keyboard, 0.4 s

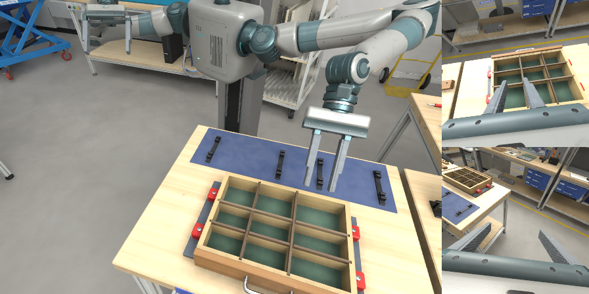R -395 345 865, 8 61 -79, -99 -2 -12, 128. L 231 435 349, -19 77 -61, -95 0 30, 42. Base. Camera 1495, 1 68 73, 100 -2 0

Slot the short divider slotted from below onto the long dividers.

esc
